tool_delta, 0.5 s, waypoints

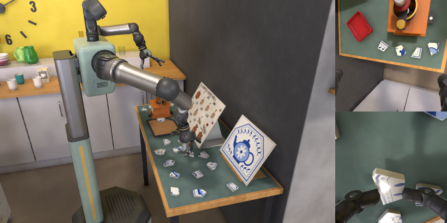R 100 859 1234, 20 98 -8, 45 -2 89, 26, tips 0 -23 129, 23 104 128, 0 21 131, -23 103 128. L -139 578 1941, 34 94 -8, -92 32 -22, 126, tips 0 76 145, 23 -103 129, 0 -74 147, -23 -103 129. Base. Camera 903, -1 44 90, 100 3 0

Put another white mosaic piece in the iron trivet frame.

R559567457496513425486t500507497i500500500m500490496r500500500 L499500501t500500500i500500500r500500500 B500500500
